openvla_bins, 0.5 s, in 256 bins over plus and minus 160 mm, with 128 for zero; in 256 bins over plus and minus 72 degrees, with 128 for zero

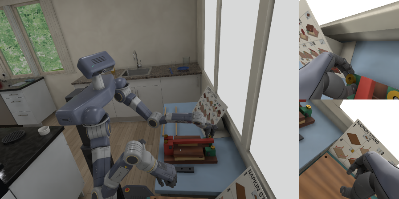R 78 362 722, 13 89 43, 99 -13 -2, 18, tips 15 24 125, 16 69 125, 7 44 74, -10 40 66, -22 39 59. L 415 260 1159, 13 89 43, -75 38 -55, 21, tips 15 -30 124, 24 -66 126, 7 -67 125, -10 -41 66, -22 -39 59. Base. Camera 887, -13 -89 -43

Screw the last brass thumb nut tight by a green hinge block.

128 128 128 128 128 128 47 128 128 128 128 128 128 128 128 128 128 128 128 128 128 128 128 127 129 139 204 166 11 128 123 127 127 132 127 128 130 127 128 128 124 129 128 125 128 128 128
